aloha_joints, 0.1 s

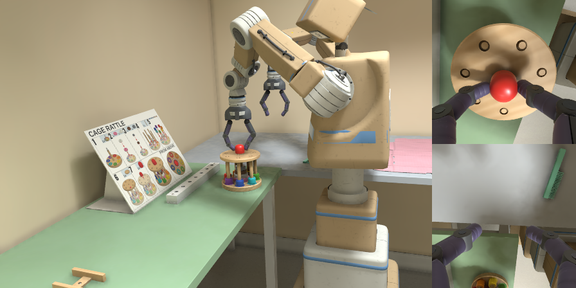R joints 145 46 -127 121 -76 31 -25, 333 -336 201, 1 0 -100, -100 -2 -1, 52, tips 0 -34 146, 0 34 146. L joints 135 -13 -129 92 -38 40 -145, 367 22 144, 0 0 -100, -96 -27 0, 28, tips 0 22 146, 0 -23 146. Torso joints 447. Base. Camera -115 1278 495, 40 -88 -24, -91 -40 -7
[2.356, -0.226, -2.254, 1.609, -0.664, 0.690, -2.535, 0.22, 0.000, 0.022, 0.146, 0.000, -0.023, 0.146, 2.535, 0.810, -2.224, 2.110, -1.330, 0.540, -0.429, 0.41, 0.000, -0.034, 0.146, 0.000, 0.034, 0.146, 0.447, 0.000, 0.000, 0.000]

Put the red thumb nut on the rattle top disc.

[2.355, -0.217, -2.253, 1.613, -0.661, 0.689, -2.538, 0.18, 0.000, 0.021, 0.146, 0.000, -0.023, 0.147, 2.535, 0.810, -2.224, 2.111, -1.330, 0.539, -0.428, 0.41, 0.000, -0.035, 0.146, 0.000, 0.034, 0.146, 0.447, 0.000, 0.000, 0.000]
